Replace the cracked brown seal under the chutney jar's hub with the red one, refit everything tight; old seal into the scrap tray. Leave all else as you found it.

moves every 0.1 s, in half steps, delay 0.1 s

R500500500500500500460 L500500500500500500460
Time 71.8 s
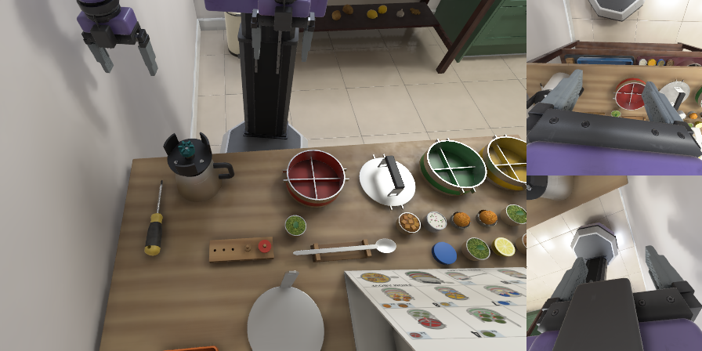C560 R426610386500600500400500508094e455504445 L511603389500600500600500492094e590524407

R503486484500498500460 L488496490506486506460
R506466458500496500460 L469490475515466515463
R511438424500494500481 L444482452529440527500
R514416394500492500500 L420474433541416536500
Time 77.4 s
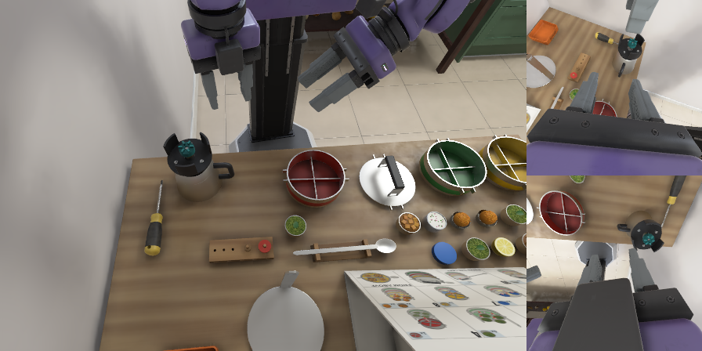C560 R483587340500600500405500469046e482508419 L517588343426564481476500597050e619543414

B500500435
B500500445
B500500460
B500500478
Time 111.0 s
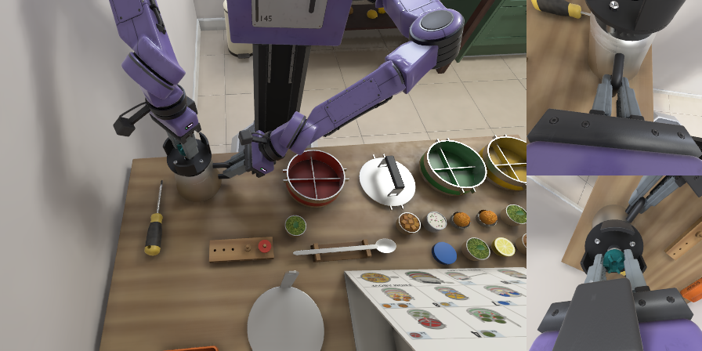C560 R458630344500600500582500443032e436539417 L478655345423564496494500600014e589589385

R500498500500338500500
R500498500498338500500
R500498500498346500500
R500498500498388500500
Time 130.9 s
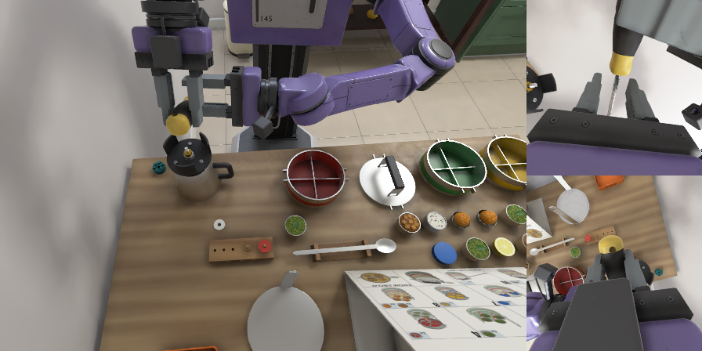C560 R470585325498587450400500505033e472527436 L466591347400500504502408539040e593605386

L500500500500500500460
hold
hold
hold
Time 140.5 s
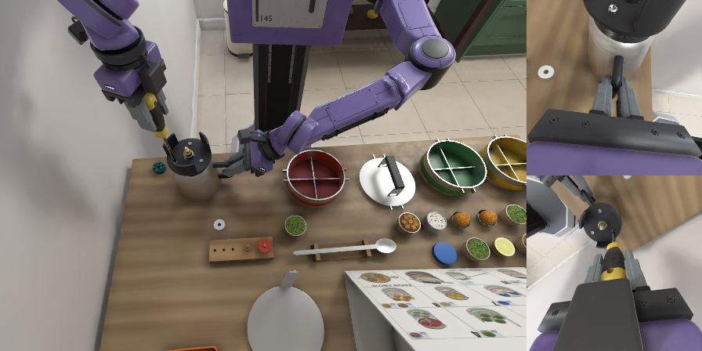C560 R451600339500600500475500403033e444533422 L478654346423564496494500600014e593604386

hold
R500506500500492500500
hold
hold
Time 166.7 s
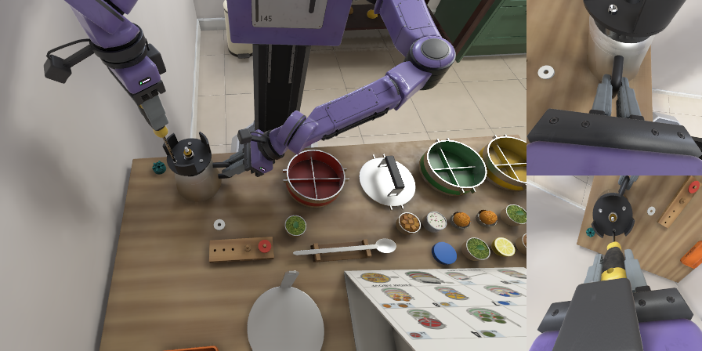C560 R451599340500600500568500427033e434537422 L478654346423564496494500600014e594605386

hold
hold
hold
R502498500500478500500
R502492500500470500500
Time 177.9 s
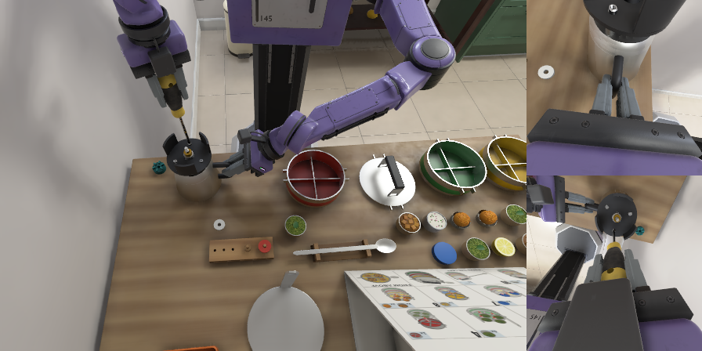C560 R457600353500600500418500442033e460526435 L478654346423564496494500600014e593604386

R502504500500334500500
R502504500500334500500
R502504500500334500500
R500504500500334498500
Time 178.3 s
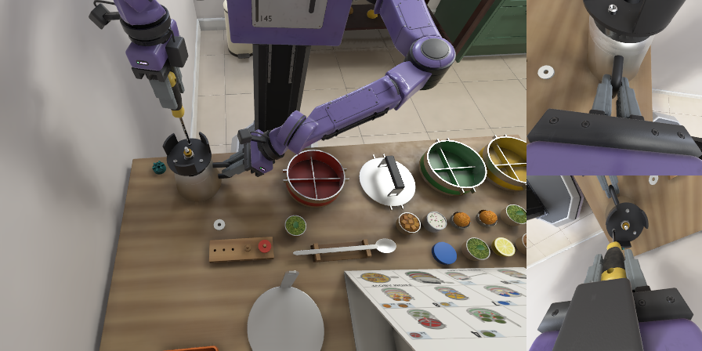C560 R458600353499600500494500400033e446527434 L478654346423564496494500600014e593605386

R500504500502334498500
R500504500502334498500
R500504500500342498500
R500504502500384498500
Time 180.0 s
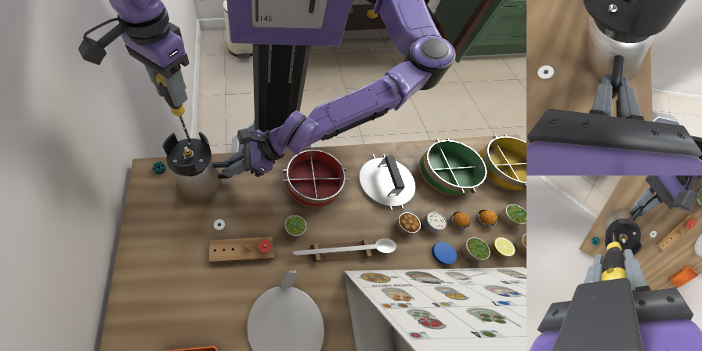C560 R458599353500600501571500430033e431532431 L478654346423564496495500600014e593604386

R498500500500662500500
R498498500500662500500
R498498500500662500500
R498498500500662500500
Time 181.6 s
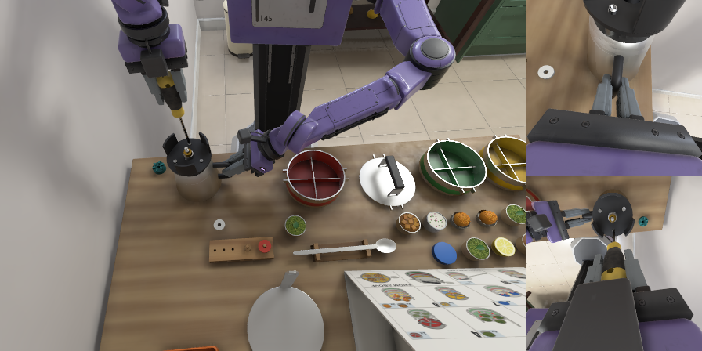C560 R457600353500600500404500472033e463526434 L478654346423564496494500600014e593604386

R502506498500334500500
R502506498500334500500e414512493
R502506500500334500500
R502506500500334500500
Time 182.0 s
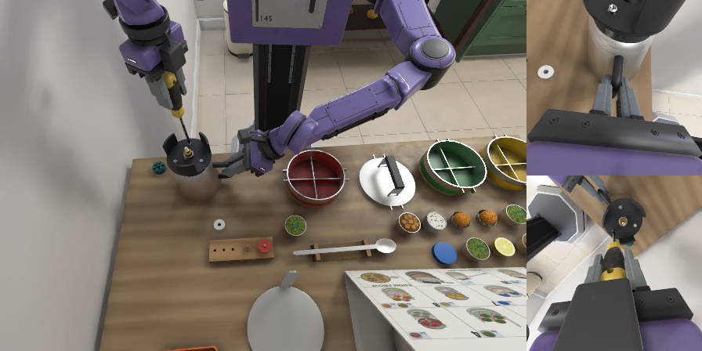C560 R458600353499600500461500408033e450526434 L478654346423564496494500600014e593605386

R500506500500332498500
R500504500500334498500
R500504500502334498500
R500504500500340498500
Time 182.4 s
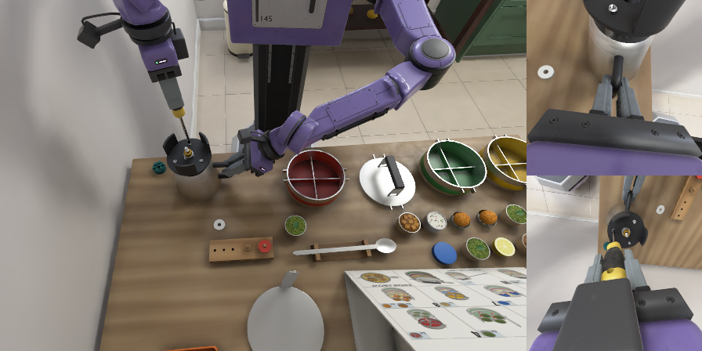C560 R458600353499600500548500412033e436530433 L478654346423564496494500600014e593605386

R500498500500364498500
R498492500500406498500
R498492500500486498500
R500492500500566498500
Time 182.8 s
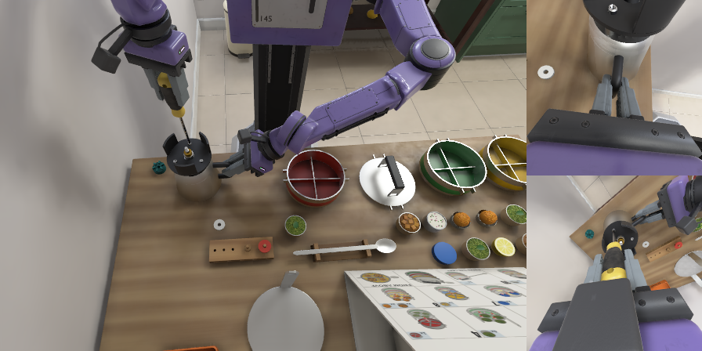C560 R458600353499600500596501470033e426536430 L478654346423564496495500600014e594605386

R500496500500624500500
R500496500500652500500
R498498498500660500500
R498498498500662500500
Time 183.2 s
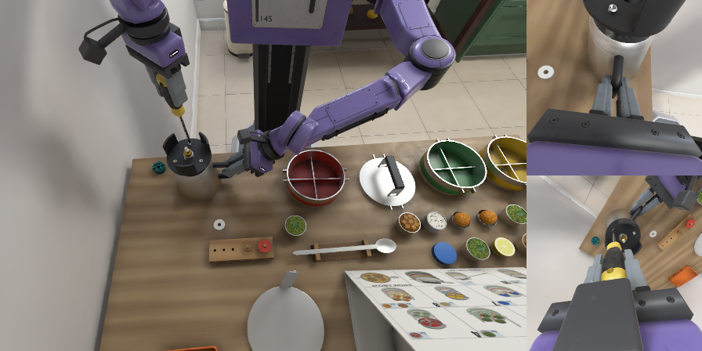C560 R458599353500600500571500430033e432532432 L478654345423564496495500600014e593604386

R498498498500662500500
R498498500500662500500
R498498500500662500500
R498500502502662500500
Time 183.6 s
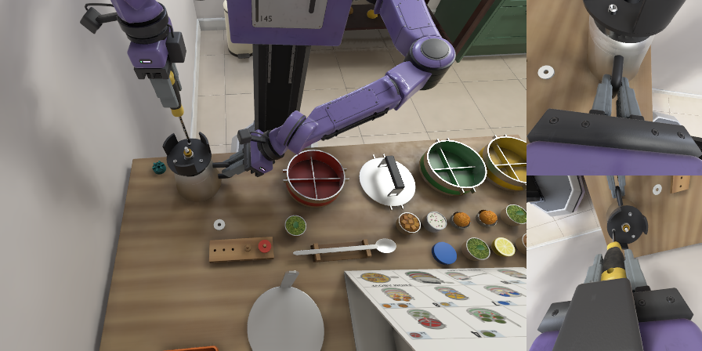C560 R458599353500600500490500401033e445527434 L478654345423564496495500600014e593604386

R498500500502662500500
R500498500500662500500
R500498500500662500500
R500498500500654500500
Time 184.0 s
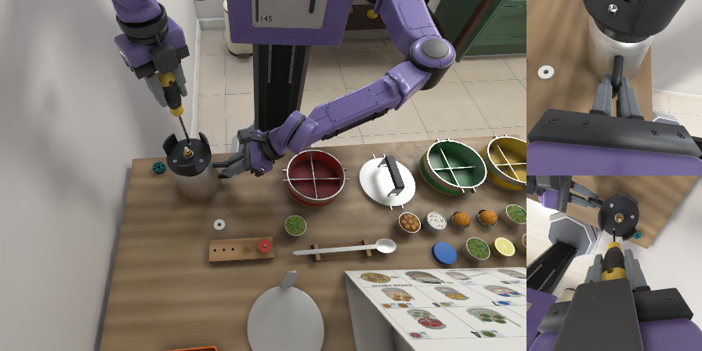C560 R457599353500600500416500446033e459526435 L478654345423564496495500600014e593604386

R500500500500612500500
R500500500500564500500
hold
hold
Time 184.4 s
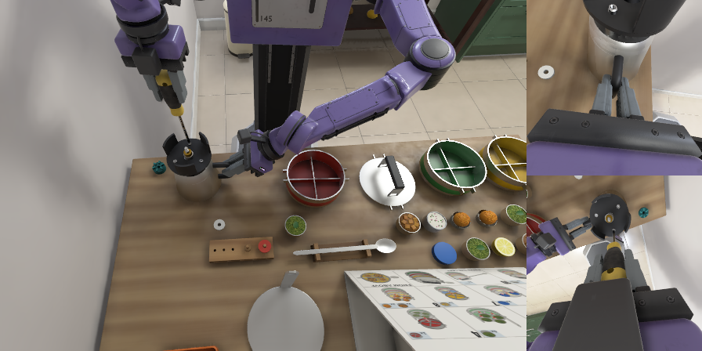C560 R457598353500600500401500512033e468527434 L478654345423564496495500600014e593604386

hold
hold
R500506500500520500500
R500512500500528500500
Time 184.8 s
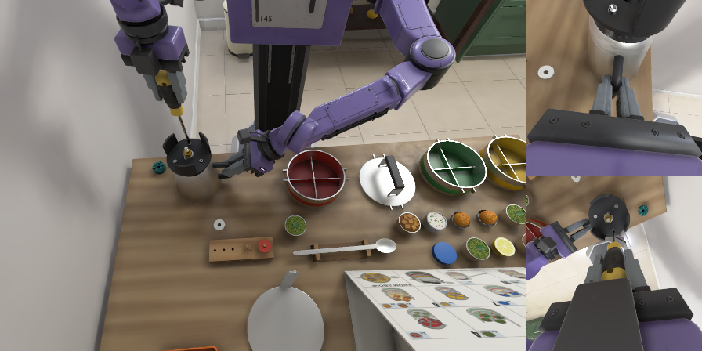C560 R457599353500600500401500515033e468527434 L478654345423564496495500600014e593604386

R500512500500486500500e502502496
R500508500500424500500
R500506500500370500500
R500506500500346500500 L502500500500500500500
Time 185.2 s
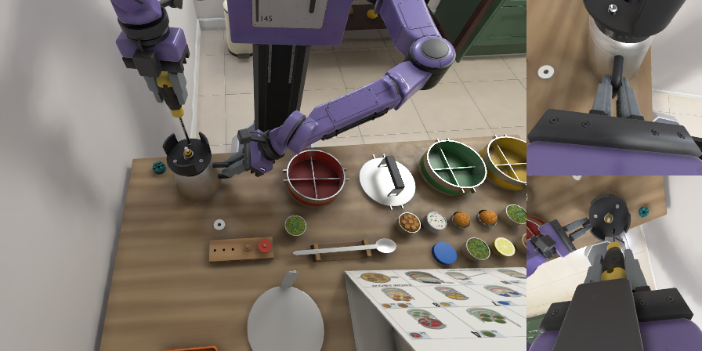C560 R457599353500600500400500503033e469527434 L478654346423564496494500600014e593604386

R500506498500338500500
R500506498500336500500
R500506498500336500500
R500506500500336500500
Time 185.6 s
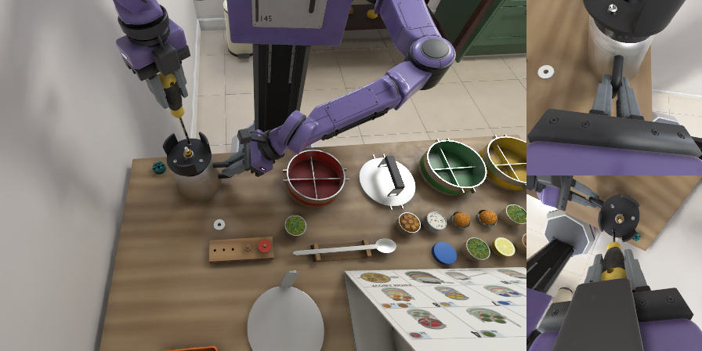C560 R457599353500600500434500425033e457526435 L478654346423564496494500600014e593605386

R500506500500334500500
R502506500500334500500
R500506500500334500500e416526487
R500506500500336500500
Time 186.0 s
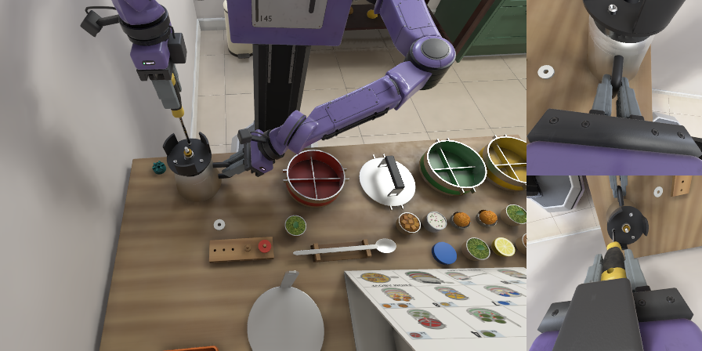C560 R458599353500600500517500401033e443528434 L478654346423564496494500600014e594605386

R500506500500336500500
R500504500500340500500
R500498500500366500500
R498492500500406498500
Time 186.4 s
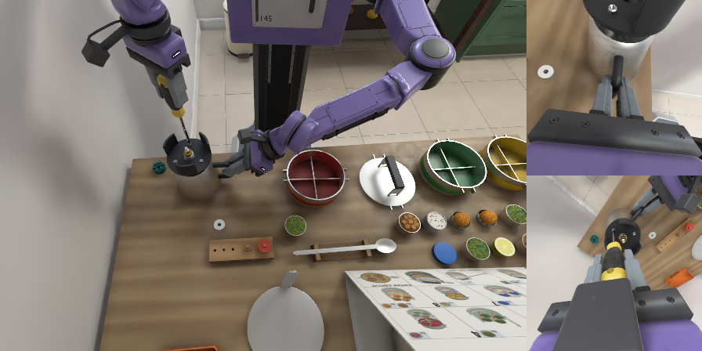C560 R458599353499600500587500451033e431533431 L478654346423564496494500600014e594604386

R498492500500488498500
R500492500500566500500
R502496500500626500500 L500500500
R502496500502652500500
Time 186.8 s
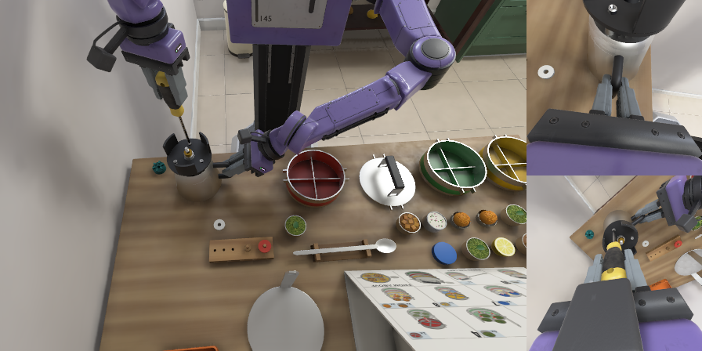C560 R457599353500600500590500456033e427535431 L478654346423564496495500600014e594605386

R500498498500660500500
R498498498500662500500
R498498498500662500500
R498500500502662500500
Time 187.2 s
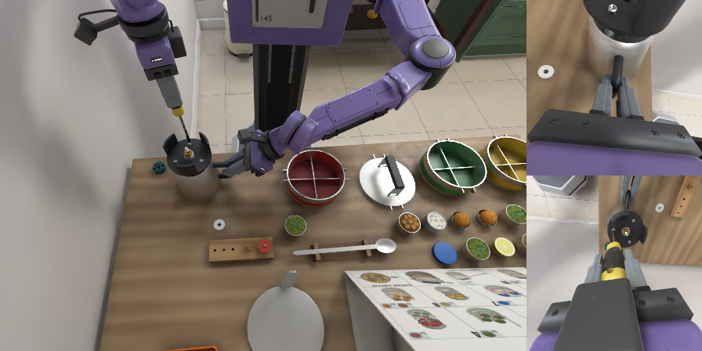C560 R458599353500600500523500403033e439529433 L478654346423564496494500600014e594604386

R498498500500662500500
R498500500502662500500
R500500500500662500500
R500500500500662500500
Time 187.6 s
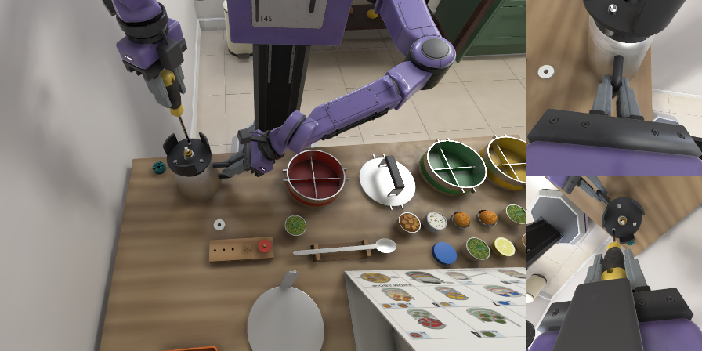C560 R457599353500600500438500421033e453526435 L478654346423564496494500600014e593604386

R500498500500662500500
R500500502500658500500
R500506500500632500500
R500512500500592500500
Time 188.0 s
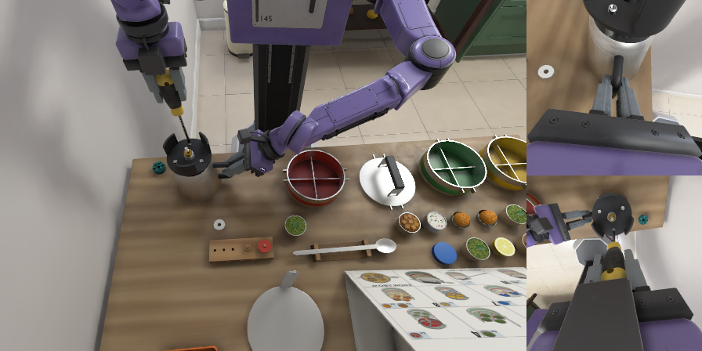C560 R457598353500600500400500498033e466526435 L478654346423564496494500600014e593604386

R500512500500510500500e510504496
R500508500500430500500e476496499
R500506500500372500500
R498506500500346500500
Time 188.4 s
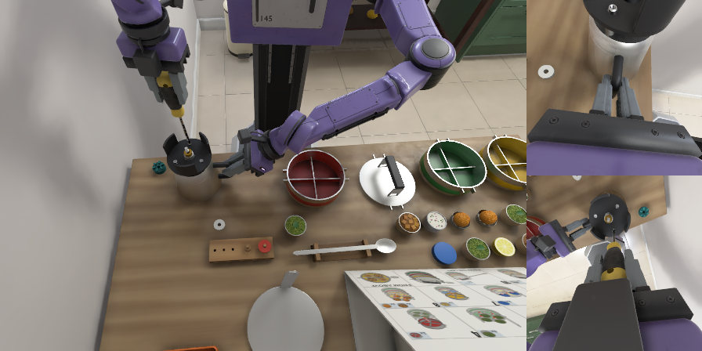C560 R458599353500600500400500503033e469527434 L478654346423564496494500600014e593604386

R498506498500338500500
R500506498500334500500
R500506498500334500500
R500506500500334500500
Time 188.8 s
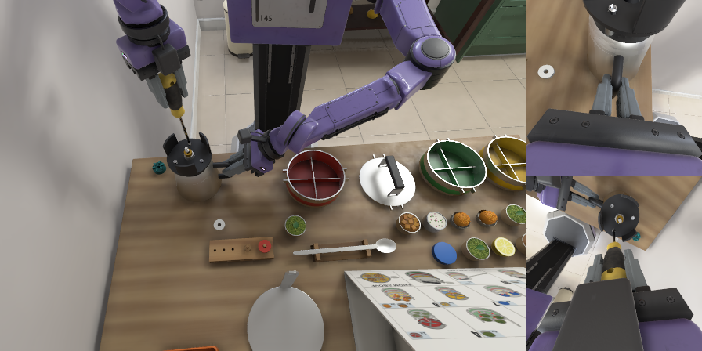C560 R458599353500600500433500426033e458525435 L478654346423564496494500600014e593604386

R500506500500334500500
R500506500500334500500
R500506500500334500500
R500506500500334500500
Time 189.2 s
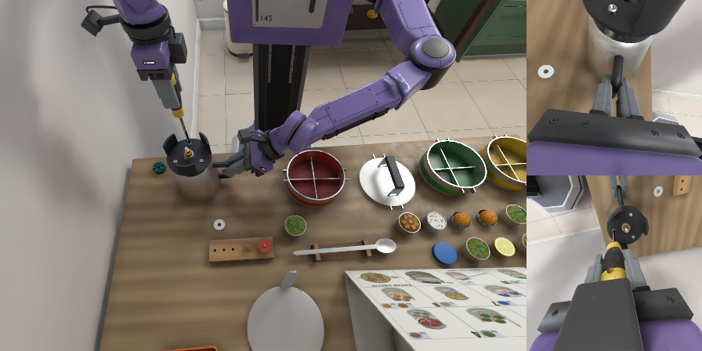C560 R458599353499600500517500401033e444527434 L478654346423564496494500600014e594604386

R500506500502334498500
R498504500502342498500
R498504500502384498500
R498504500500432498500
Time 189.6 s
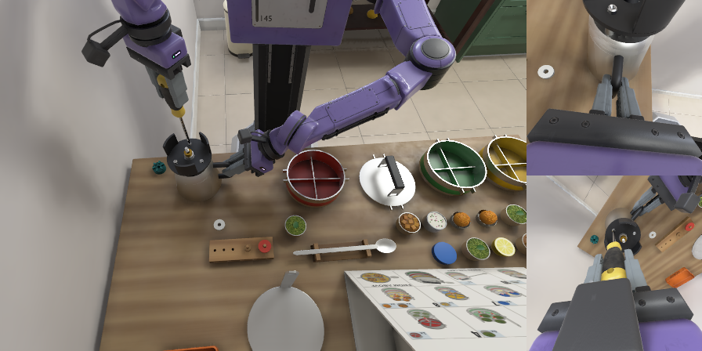C560 R458599353499600500586501450033e431533431 L478654346423564496494500600014e594604386

hold
hold
hold
hold
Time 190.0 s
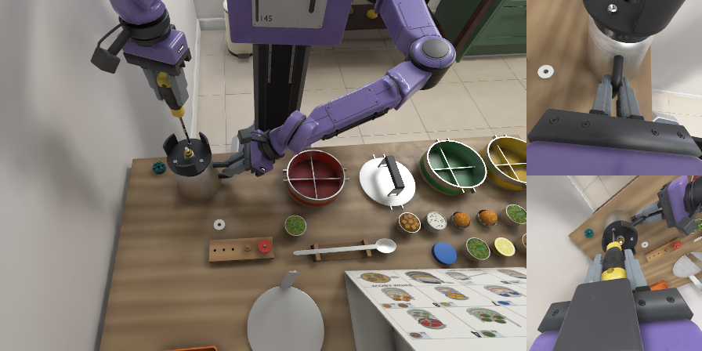C560 R458599353500600500594500467033e426535430 L478654346423564496494500600014e594604386

R500498500500480500500
R500492500500472500500
R500492500500512498500
R500492500500574498500
R500496500500626500500
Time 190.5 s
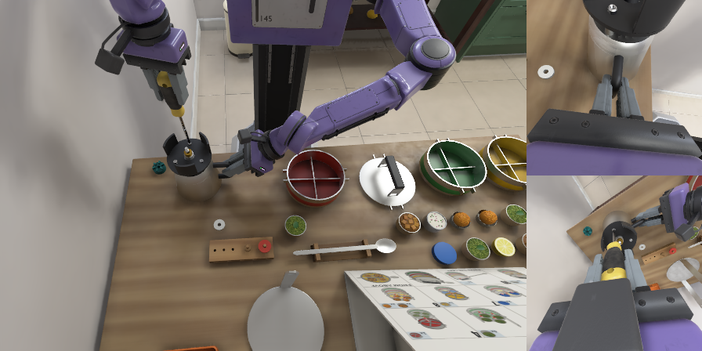C560 R458599353500600500597500474033e426536430 L478654346423564496495500600014e594604386

R500496500500652500500
R500498498502660500500
R498498498500662500500
R496498500500662500500
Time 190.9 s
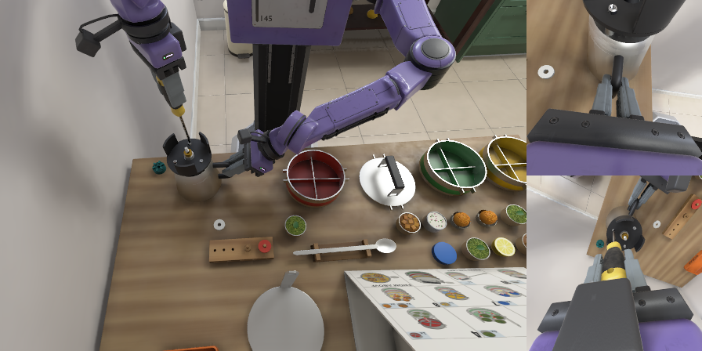C560 R458599353500600500554500416033e436530433 L478654346423564496494500600014e593604386

R498498500500662500500
R498498502500662500500
R498500502502662500500e594490503
R498500500502662500500
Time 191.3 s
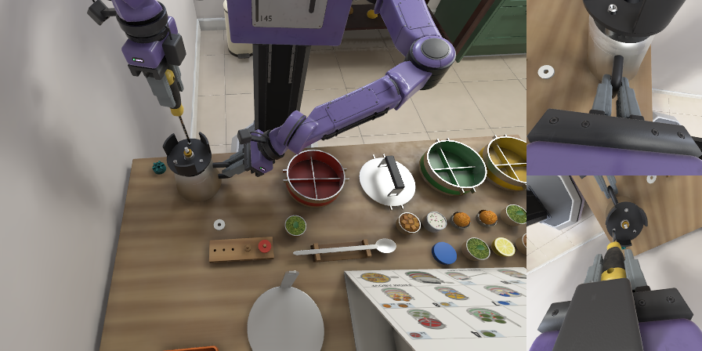C560 R457598353500600500468500405033e449526435 L478654346423564496494500600014e593604386

R500498500500662500500
R500498500500662500500
R500500500500658500500
R500506500500632500500
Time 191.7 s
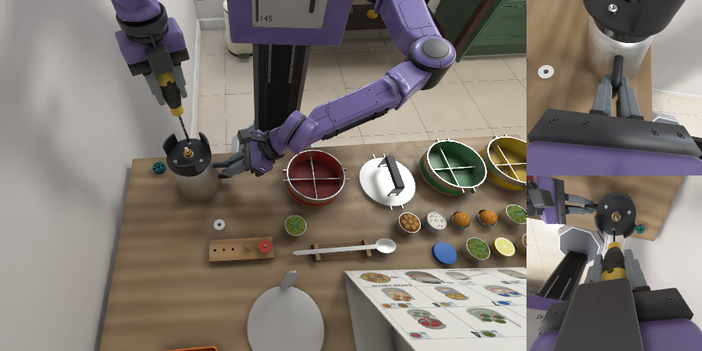C560 R457598353500600500406500466033e463526435 L478654346423564496494500600014e593604386

R500512500500592500500e528508495
R500512500500508500500e484498499
R500508500500430500500e448492502
R500506500500372500500
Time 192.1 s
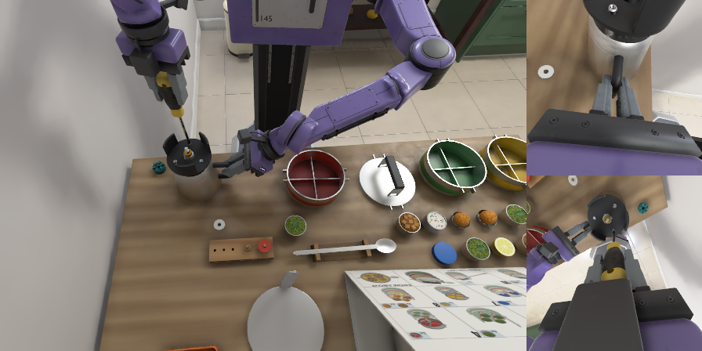C560 R457599353500600500403500523033e469527434 L478654346423564496494500600014e593604386

R500506500500346500500
R500506500500338500500
R500506498502334500500
R500506498502334500500
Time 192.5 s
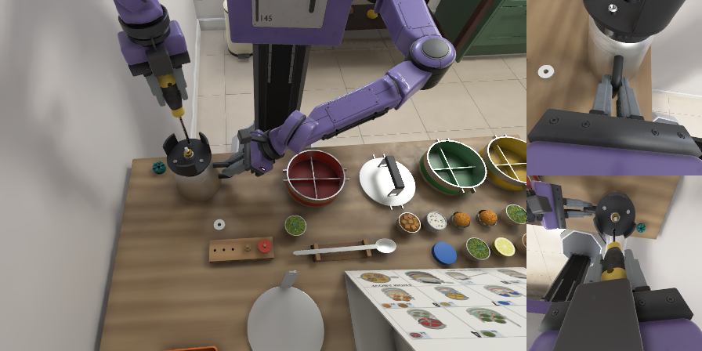C560 R458599353500600499412499452033e458525435 L478654346423564496494500600014e593604386

R500506498502334500500
R500506500500334498500
R502506500500334498500
R502506502500334498500
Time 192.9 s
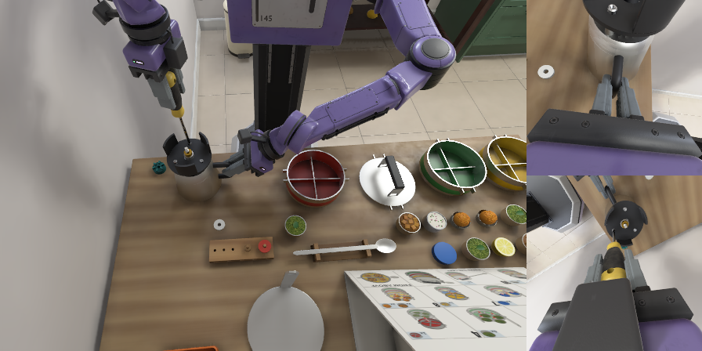C560 R458599352499600500483500401033e444527433 L478654346423564496494500600014e594604386

R502506500500334498500
R500504502500334498500
R500504500502338498500
R498498500502364498500
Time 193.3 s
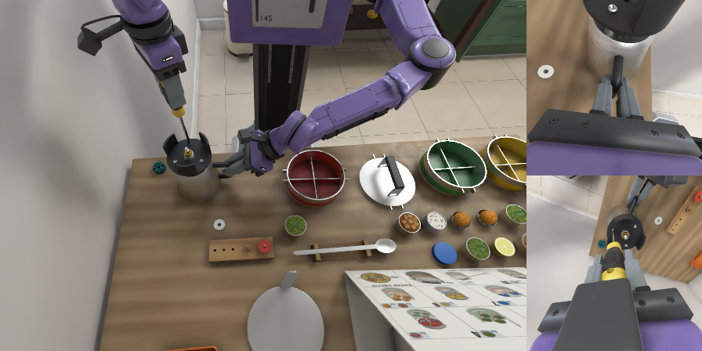C560 R458599353499600500566500425033e431532431 L478654346423564496494500600014e594604386

R498492500502406498500
R498492500500488498500
R500492502500566498500
R500494500500626500500
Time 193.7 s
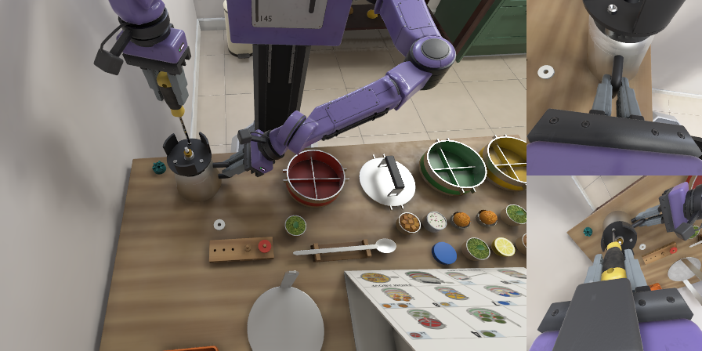C560 R458599353500600500596500474033e424537429 L478654346423564496495500600014e594604386

R502496500500652500500
R498498498500660500500
R498500498500662500500
R498500500500662500500
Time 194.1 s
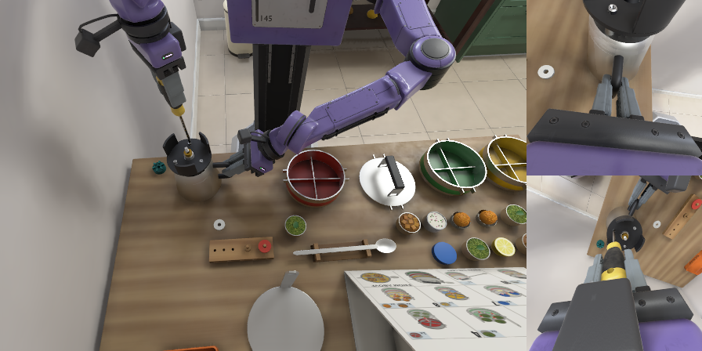C560 R458598353500600500554500416033e433531432 L478654346423564496494500600014e593604386

R498498500500662500500
R498498500502662500500
R498498500502662500500
R498498500502662500500
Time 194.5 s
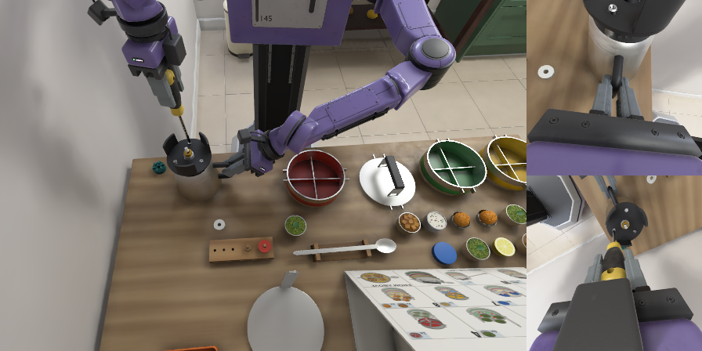C560 R458598353500600500468500405033e446526434 L478654346423564496494500600014e593604386

R500498500500662500500
R500498500500662500500
R500500502500654500500
R500500500500612500500
